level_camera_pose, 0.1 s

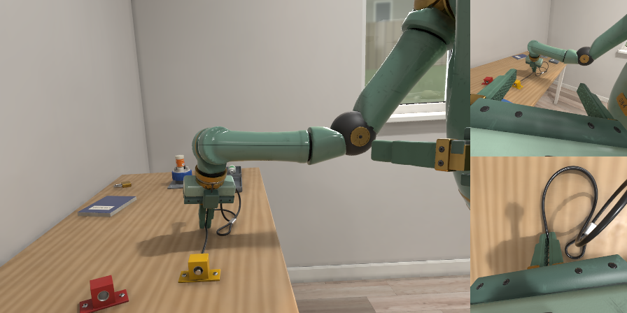R -89 310 769, -18 93 32, 97 11 22, 4. L 198 77 355, -41 8 91, 91 12 40, 110. Camera 1183, -1 20 98, 100 6 0
R478578442482593532597511522004 L549519339459508591591512540110

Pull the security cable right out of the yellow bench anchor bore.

R478578444482593532597511522000
